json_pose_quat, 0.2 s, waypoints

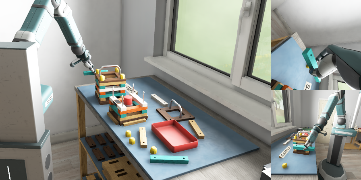R 628 -209 136, 16 -52 -84, 96 29 0, 12, tips 14 28 124, 15 65 125, 7 45 63. Base. Camera -1038 -483 714, 92 1 -38, 2 -100 3
{"arm": {"position": [0.628, -0.209, 0.136], "rotation": [0.226, 0.574, 0.769, -0.167], "gripper": 0.012, "thumb": [0.014, 0.028, 0.124], "index": [0.015, 0.065, 0.125], "middle": [0.007, 0.045, 0.063]}, "base": [0.000, 0.000, 0.000]}

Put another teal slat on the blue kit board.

{"arm": {"position": [0.629, -0.208, 0.100], "rotation": [0.226, 0.573, 0.770, -0.166], "gripper": 0.000, "thumb": [0.015, 0.043, 0.120], "index": [0.017, 0.050, 0.121]}}
